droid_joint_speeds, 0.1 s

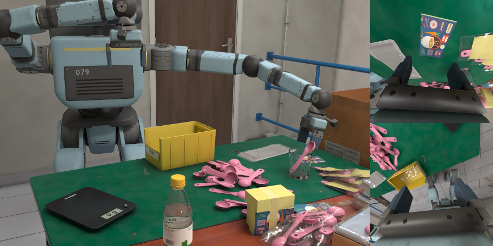R joints 111 4 -89 74 -70 98 -108, 585 77 396, 0 0 -100, 0 -100 0, 94. L joints 77 73 -89 58 106 -82 70, 561 762 73, 0 -24 -97, 100 -4 0, 78. Torso joints 188. Camera 1870 -35 552, -94 22 -27, 23 97 1

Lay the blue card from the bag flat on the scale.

[0.00, 0.01, 0.00, 0.01, 0.00, 0.00, 0.00, 0.00, -0.25, -0.08, -0.01, -0.02, 0.07, 0.26, -0.02, 0.17, 0.001]
